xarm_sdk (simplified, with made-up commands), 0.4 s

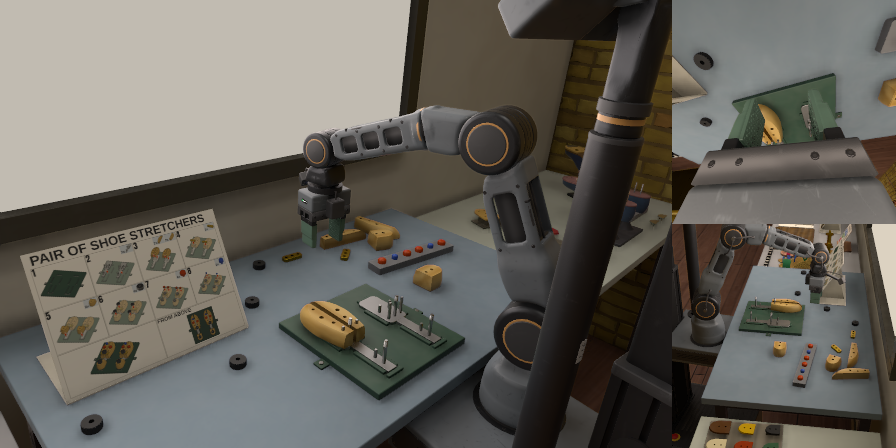R 490 129 138, 0 0 -100, -1 -100 0, 56. Base. Camera -316 731 600, 72 -57 -40, -60 -80 5
arm.set_servo_cartesian([490.1, 129.3, 138.0, 179.9, -0.1, -0.3])
arm.set_gripper_position(502)
base.move(0.0, 0.0, 0.0)

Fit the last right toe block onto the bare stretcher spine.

arm.set_servo_cartesian([501.6, 109.2, 152.6, 180.1, -0.7, -11.6])
